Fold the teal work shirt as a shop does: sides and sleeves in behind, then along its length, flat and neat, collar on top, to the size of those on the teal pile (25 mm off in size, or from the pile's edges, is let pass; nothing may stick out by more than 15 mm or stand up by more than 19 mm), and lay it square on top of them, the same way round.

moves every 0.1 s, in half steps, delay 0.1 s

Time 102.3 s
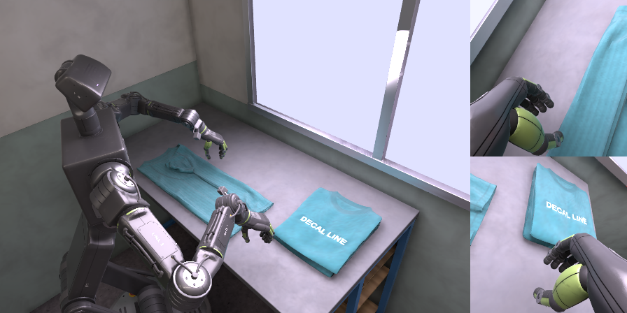C538 R501738447491599496591510539041t515519625i521574626m504575626r487575622l472577609e462681365 L461739566490599498402490480040t515480625i521426625m504425626r488425622l472423610e372680594

R498498498500496500500 L503498494500502500500
R496498502502490498500m500499500 L507498489500506498500m500501500r500501500
R494498505502484498500 L512498483502508498500
R492498505502478498500t500502500i500499500r500499500l501499500 L518498478502510496500t500499500i500501500l500501500
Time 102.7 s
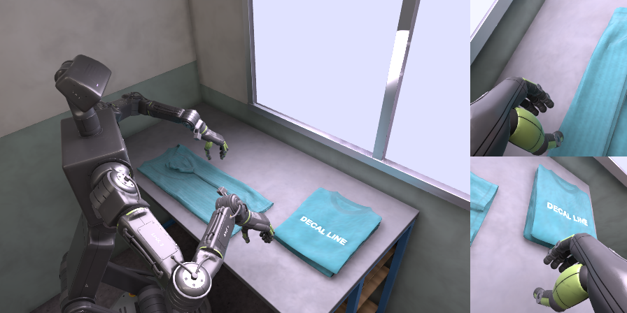C538 R501738447491600496590509542041t515519625i521574626m504575626r487575622l472577609e461681364 L462738565491600498402490483039t515480625i521426625m504426626r488425622l472423610e373681594

R493498507502474496500t500501500 L525498471500514496500
R491500509502470496500t500502500m500499500l500499500 L529498467500516496500t500498500m500501500
R489500511504468496500t499500500 L528496463502518496500t500499500
R491500511504466496500t500501500i500499500r500499500 L529496465501518494500r500501500
